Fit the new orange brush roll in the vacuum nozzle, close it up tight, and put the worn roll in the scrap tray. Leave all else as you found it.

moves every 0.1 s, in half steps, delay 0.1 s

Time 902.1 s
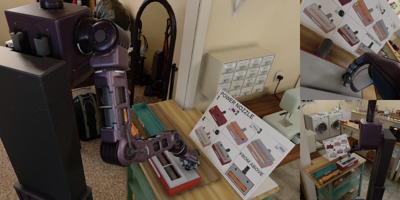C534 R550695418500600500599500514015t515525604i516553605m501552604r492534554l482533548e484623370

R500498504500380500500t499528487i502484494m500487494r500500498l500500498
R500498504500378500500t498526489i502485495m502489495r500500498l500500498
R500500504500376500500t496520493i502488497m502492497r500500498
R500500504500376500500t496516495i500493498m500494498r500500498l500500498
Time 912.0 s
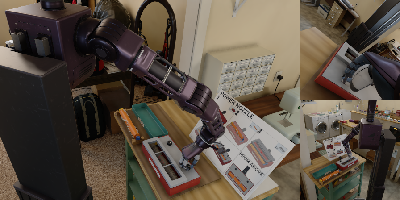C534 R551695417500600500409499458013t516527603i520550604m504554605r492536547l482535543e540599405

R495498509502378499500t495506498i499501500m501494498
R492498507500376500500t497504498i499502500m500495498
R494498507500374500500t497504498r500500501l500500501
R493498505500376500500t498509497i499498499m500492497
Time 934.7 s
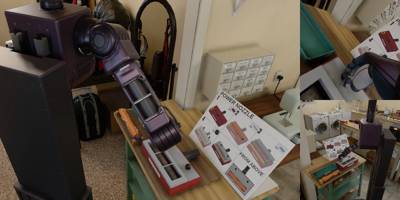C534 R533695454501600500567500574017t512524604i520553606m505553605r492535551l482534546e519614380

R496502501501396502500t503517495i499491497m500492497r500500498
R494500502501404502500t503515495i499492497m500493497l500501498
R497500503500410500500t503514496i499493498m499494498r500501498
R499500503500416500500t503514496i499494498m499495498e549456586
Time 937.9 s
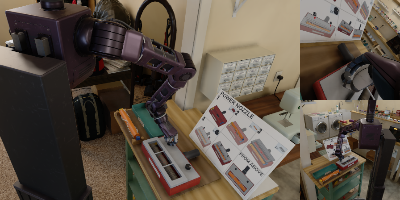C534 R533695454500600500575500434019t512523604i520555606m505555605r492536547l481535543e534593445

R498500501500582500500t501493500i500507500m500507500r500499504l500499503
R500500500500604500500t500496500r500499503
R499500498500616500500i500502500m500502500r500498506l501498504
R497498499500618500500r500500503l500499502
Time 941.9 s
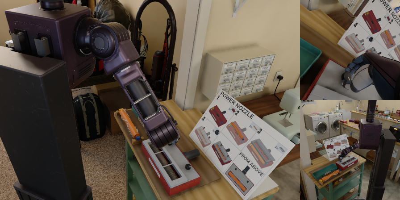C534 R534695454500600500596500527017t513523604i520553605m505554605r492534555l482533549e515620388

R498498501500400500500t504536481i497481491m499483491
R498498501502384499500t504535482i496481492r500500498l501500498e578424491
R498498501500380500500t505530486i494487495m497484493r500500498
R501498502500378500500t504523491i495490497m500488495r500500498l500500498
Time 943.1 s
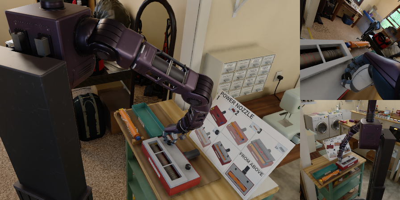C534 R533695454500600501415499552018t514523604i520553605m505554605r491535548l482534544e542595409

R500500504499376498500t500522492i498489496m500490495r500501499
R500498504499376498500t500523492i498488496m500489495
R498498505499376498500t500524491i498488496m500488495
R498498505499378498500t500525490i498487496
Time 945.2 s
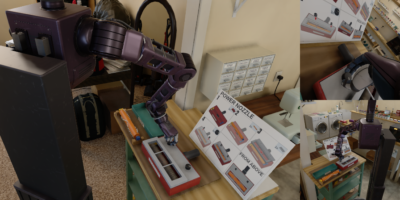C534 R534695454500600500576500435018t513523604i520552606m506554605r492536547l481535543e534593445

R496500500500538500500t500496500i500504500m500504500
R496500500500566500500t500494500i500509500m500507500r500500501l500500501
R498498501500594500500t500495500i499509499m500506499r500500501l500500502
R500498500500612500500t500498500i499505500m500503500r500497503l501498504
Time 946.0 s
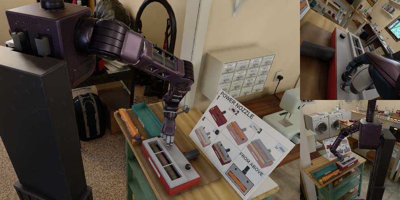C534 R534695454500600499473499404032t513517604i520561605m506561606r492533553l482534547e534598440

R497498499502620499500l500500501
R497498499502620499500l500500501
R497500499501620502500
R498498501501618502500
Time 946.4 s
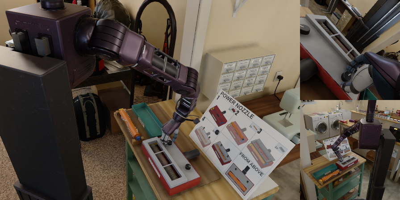C534 R533695454500600500411500454032t513517604i520561605m506561606r492533555l482534549e536600432

R497498499502618499500r500500501l501500501
R497498499502620499500l501499501
R497498497502620499500e520478415
R497498499500620500500
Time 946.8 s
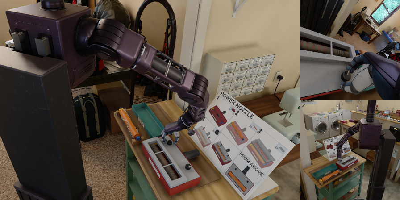C534 R534695454500600500405500533032t513517604i520561605m506561606r492533556l482533550e540598417

R496498500500622500500
R494500500503622501500
R494500500502620499500
R493500498500618500500
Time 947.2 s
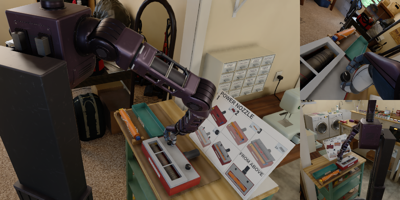C534 R534695454499600500460500592032t513517604i520561605m506561606r492533556l482533550e542595402

R495498498499618498500
R495498498499620498500e439556432
R497498499501620497500
R497498503501620497500e432568480
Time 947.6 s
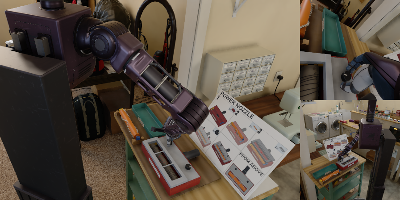C534 R534695454499600499539501592032t513517604i520561605m506561606r492533556l482533550e534602387

R496498501501620497500
R495498504499612498500
R493500503499598498500e432564529
R493498505499570498500e453544529
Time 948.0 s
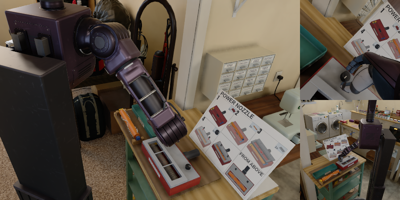C534 R534695454499600500593501537032t513517604i520561605m506561606r492533556l482533550e520615385

R495498504499536496500
hold
R497498503
hold
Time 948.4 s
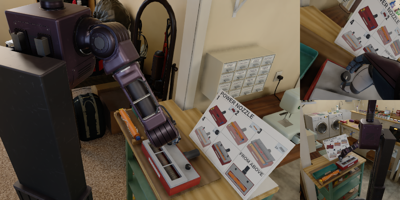C534 R534695454500600499599500514032t513517604i520561605m506561606r492533556l482533550e514621389

hold
hold
Rt499505500i500495500m500494500
R499500503500498500500
Ri500495500m500494500
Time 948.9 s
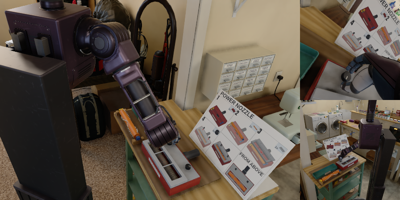C534 R533695454500600500599500515027t513519604i520559605m506559606r492533556l482533550e514621389

R499498503500496500500t500504500i500495500m500496500
R498498501500494500500t501500500i501500500m500499499
R496500501500490500500t502518494i499492497m499490495r500501498l500500499
R496500501500476500500t504531486i498486494m499484492r500500497l500500498
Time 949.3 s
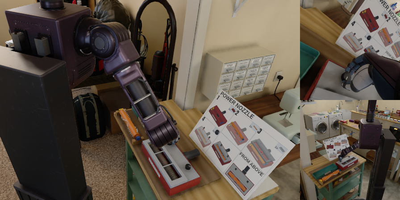C534 R534695454500600500598500518021t513522605i520555605m506555606r492533556l482533550e514621389

R499498503500458500500t504533485i497484494m499483492
R499498503502426499500t504532484i497483494m499482492r500500498l501500498
R499498503502400499500r500500498l501501498
R499498503500384500500t504534482i498483493m499482491r500500498e578424491
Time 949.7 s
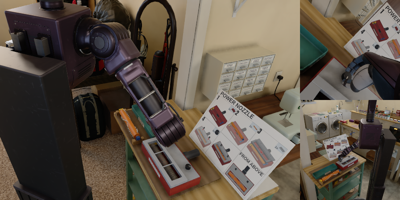C534 R533695454500600500586500552016t513525604i519554605m504553605r492533553l483533547e519616386

R499498503498378501500t503533484r500500498l500500498
R499498503499378503500t502529487i499484494m502485493r500500498l500500498
R500498504501378502500t500525489i500486495m505490495r500500498
R498498505501380502500t498522492i500490497m504491496r500500498l500500498
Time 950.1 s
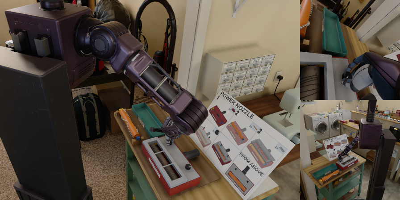C534 R533695454500600500521500598015t515525604i519553605m502551605r492533550l482533545e533602387

R498498505500378500500t497518494i499492498m502492497r500501498l500501498
R497498503500378500500t499516495i498495498m501493497e531474589
R499498503498380501500t500513496i499497499m501495498
R499498503498378501500t500510497i499498499m500496498r499501499l500501500
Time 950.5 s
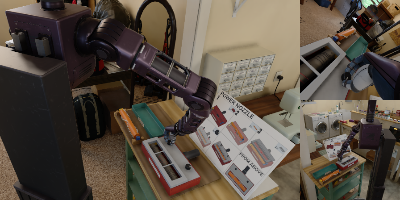C534 R533695454500600501442499582017t511523604i520553605m505553605r492534548l482534543e542594402

R499498503498376501500t500512497i499497499
R499498503499378498500t501519494i499493498m499492497
R497498503499378498500t503527489i498488496m499487494r500501500
R497498503499378498500t503530487i498486495m499485493
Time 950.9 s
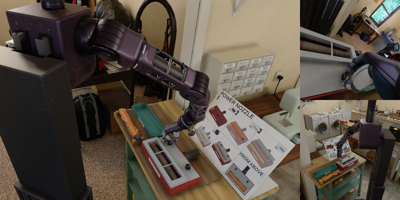C534 R534695454500600501401500513017t511524604i520554605m505554605r491535547l482535543e541597418

R497498503497378499500t503530487i498485495m500484493
R495498504499378498500t503529487i498486495m500485493r500501499
R495498504499376498500t503526489i498488496m501486494
R497498503500376500500t502522492i497491497m500489495
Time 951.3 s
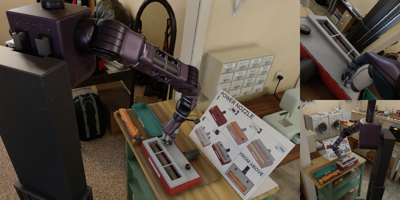C534 R534695454500600500423500436015t511525604i521552605m504553605r492536547l482535543e536599433

R497498503500378500500t501517495i498493498m501491497
R497498503500378500500t501513496i498495498m500493497
R496498501502380499500t501510498i499496499m500495498e496478534
R496500501502378499500t501507498i499497499m500496498
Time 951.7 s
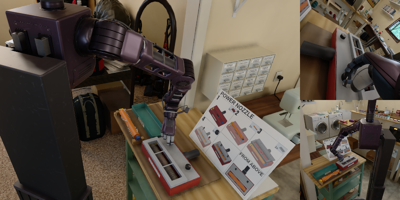C534 R534695454500600499495499400017t511524604i520553605m505554606r492536547l482535543e534597441

R496498501502380499500t501509498m500495498
R496498501500394500500t501512497i499495499m500494498e503490507
R497498503500414500500t501517495i498492498m500491497e505498496
R496500501500448500500t501520493i498490497m500489496
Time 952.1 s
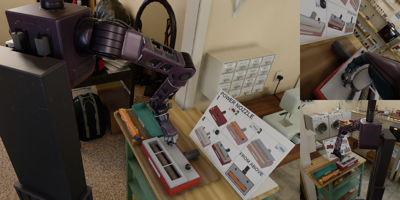C534 R533695454500600500566500425017t512524604i520554605m505554606r492536547l482535543e534593445

R498500501t501518494
Rt501516495i499491497m500491496
Rt501514496m500492497
Rt501513496i499493498
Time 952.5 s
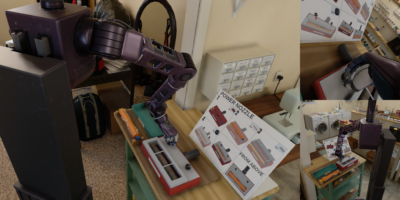C534 R533695454500600500577500436017t512524604i520554605m506554606r492536547l482535543e534593445

Rt500507498i499497499m500496499
R498500501500506500500t500501500i499500500m500499500
R499500503500520500500t500498500i500502500m500502500
R498500501500540500500t500496500i500504500m500504500
R498500501499566498500t501494500i500507500m500507499r500500501l500500501
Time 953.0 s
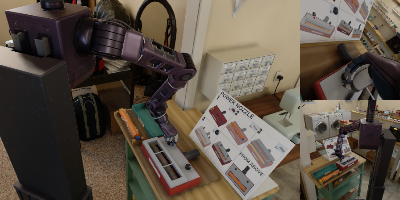C534 R533695454499600500574500432020t511523605i520555605m506555606r492536547l482535543e534593445

R498498501499594498500m500507499r500497503l500500503
R498498501500612500500t501497500i500503500m500504500r500499504l500499503
R497498499500620500500m500501500r500498504l501498505
R497500499500620500500m500499500r500500505l501498503
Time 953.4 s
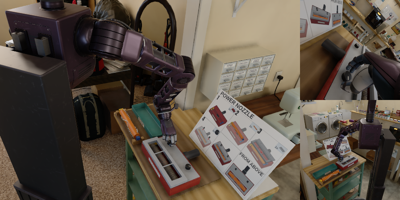C534 R533694454500600500525500403032t512517604i520561605m506562605r492534550l482535545e534595443

R497500499500618500500
R499498498502618499500l500500502
R497498499502618499500r500500502
R499498498500618500500
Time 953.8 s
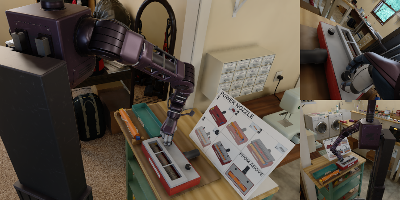C534 R533695454500600500445500416032t513517604i520561605m506562605r492534554l482533549e534599437

R497500499501620502500
R497500499503620501500
R497498499502622499500
R497498499500620500500
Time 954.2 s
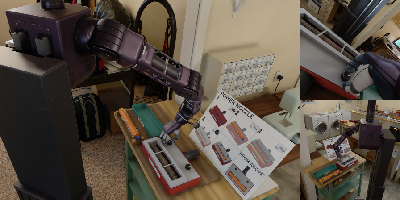C534 R533695454500600500402500482032t513517604i520561605m506562605r492534556l482533550e538599425

R497498499500620500500
R496498500502620499500
R495498498502620499500
R495498498502620499500
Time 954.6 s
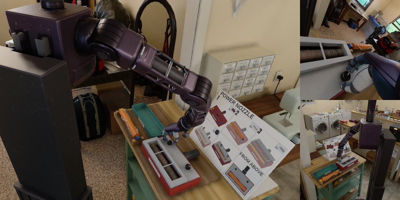C534 R534695455500600499420501560032t513517604i520561605m506562605r492534556l482533550e542596409

R494500500502622499500
R494500500502620499500
R493500498500620500500
R495498498500620500500
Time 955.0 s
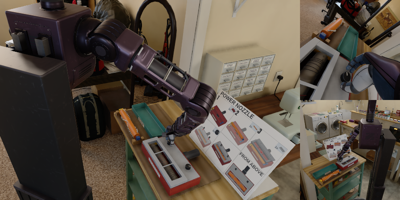C534 R534695455500600500489500599032t513517604i520561605m506562605r492534556l482533550e540596394

R496498500499622498500
R496498501501620497500
R494498502501620497500
R494498502501612497500e427572516
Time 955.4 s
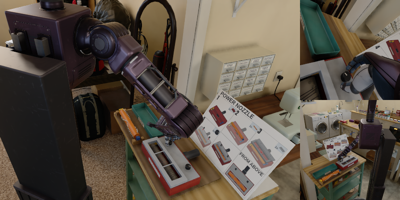C534 R534695454499600500565501576032t513517604i520561605m506562605r492534556l482533550e528608385

R494498502499598498500
R495498504499570498500
R493500505499534498500
R495498504499510498500
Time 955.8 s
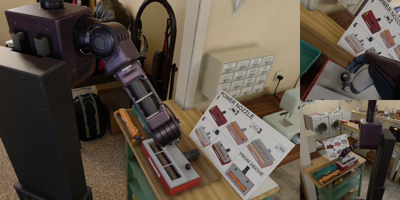C534 R534695454499600500598501519032t513517604i520561605m506562605r492534556l482533550e515620388

R497498503
hold
Rt500505500i500495500m500495500
hold
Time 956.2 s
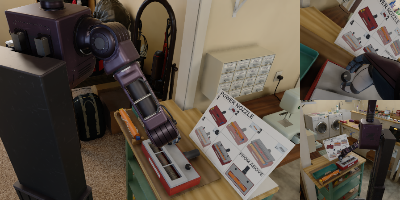C534 R533695454500600500599500514032t513517604i520561605m506562605r492534556l482533550e514621389

R499500503500498500500t500505500i500495500m500495500
Rt500504500i500495500m500495500
R500500500500496500500t500500499i500499500m500499500
R498498501500494500500t502519494i498491497m499491496r500500499l500500499
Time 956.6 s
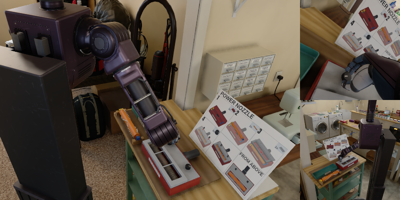C534 R533695454500600500599500515021t513522605i520555605m506556605r492534556l482533550e514621389

R498498501500490500500t505537482i497482493m499483491r500500497l500500498
R498498501499476498500t507545471i496476488m498478487l501500498
R501498502499458498500t506543472l501500498
R501498502500428500500t505542474i496477489m498478488r500500498l501500498e552452479
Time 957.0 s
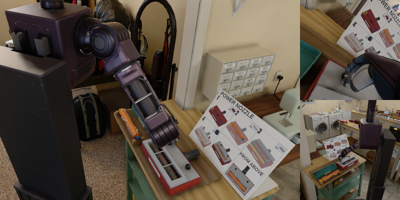C534 R533695454500600500597500523016t514525604i521553605m506554604r492534553l482533548e516619388

R501498502500400500500t505538478i495481492m497480490r500500498
R501498502500382500500t506532484i496485494m498483492r500500498l500500498
R501498502500378500500t504525490i498488496m500488495r500500498l500500498
R501498502501378502500t503518494i499492498m499491497r500500498
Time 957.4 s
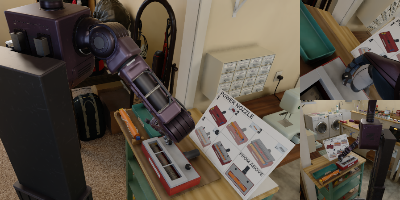C534 R533695454500600500567500574016t512525604i519553605m506554605r492534551l483533546e527609385

R500498504501378502500t502513496i499494498m499493498r500500498l500500498
R500498504501376502500t501510498i500495499m499495499r500501498
R500498504500378500500t500509498i500496499m500496499l500501499e547460587
R499498503500378500500t501514496i499495499m500495498l500501499
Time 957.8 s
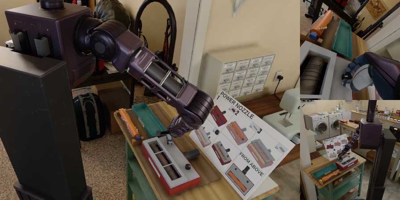C534 R533695454500600500490500600017t513523604i520553605m505553605r492534549l482533544e539597393

R498500501498378501500t500517495r500501499
R499498503498378501500t500517495i499494498m500495498l500501499
R499498503498378501500t500520493i499492497m500493497
R499500503498376501500t500521493i499491497m500492497r499501499
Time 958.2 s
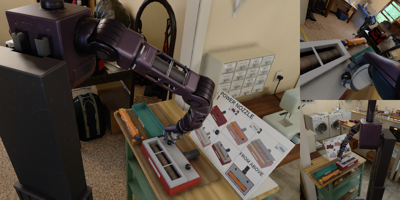C534 R533694454500600501421500561017t514524604i520553605m505553605r492535548l482534543e542595408

R497500503499376498500
R497498503499376498500i498490497m500491496e477510593
R497498503499378498500
R497498503498376501500t499520493
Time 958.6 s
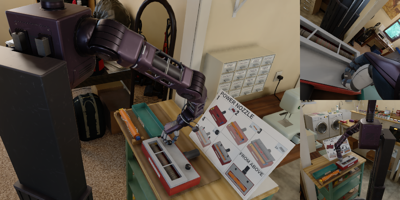C534 R534694454500600501402500483017t514524604i520553605m505554605r491536547l482535543e539598425

R497498503500378500500t499518494i499491497m500492497
R497498503499378498500t499517494
R496498501499378498500
R496498501499376498500t499516495i499492498m500492497
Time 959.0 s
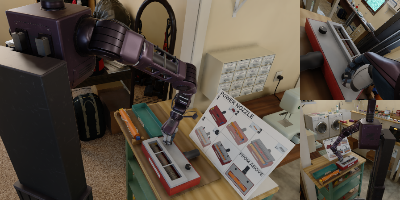C534 R534694454500600500446500416017t513525604i520553605m505554605r491536547l482535543e535598437

R496498501500378500500
R496498501500376500500e497480529
R496498501500380500500t500515495i498493498m500493497
R496498501500394500500t500514496i499494498
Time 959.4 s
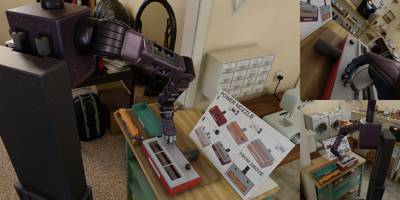C534 R534694454500600500526500403017t512524604i520553605m505554605r491536547l482535543e534595443

R496500501500414500500t500513496i499495498m500494497e505496496
R496500500500448500500t500512496
Rt501513496i499494498m500493497
Rt501518494i498491497m499490496
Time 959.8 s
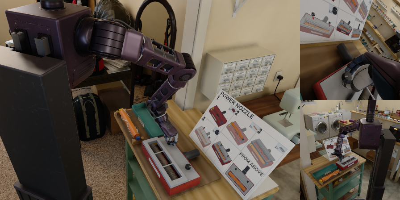C534 R534694454500600500576500435017t512524604i520553605m506555605r491536547l482535543e534593444

Rt502525490i498488496m499487495
Rt503527489i498487495m499486494
R497498499i498486495
hold
R499498496t502524490i497488496
Rt502522492i497490497m500488496
